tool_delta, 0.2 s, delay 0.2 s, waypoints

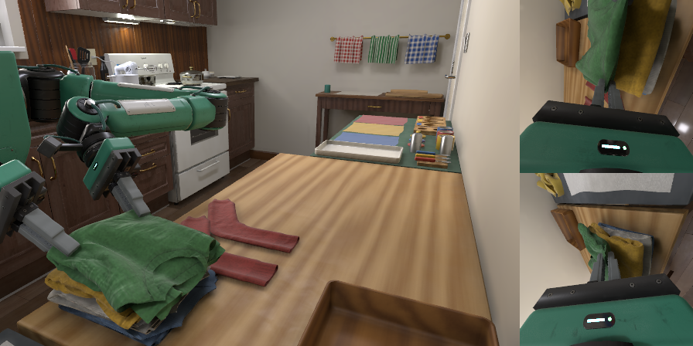R -262 246 422, 76 63 -14, -58 76 28, 7. L -202 249 543, 59 64 -50, -59 76 28, 8. Base. Camera 352, 0 32 95, 100 1 0

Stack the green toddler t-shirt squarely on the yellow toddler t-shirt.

R499510498499500501497 L501509498503500501499 B500500500
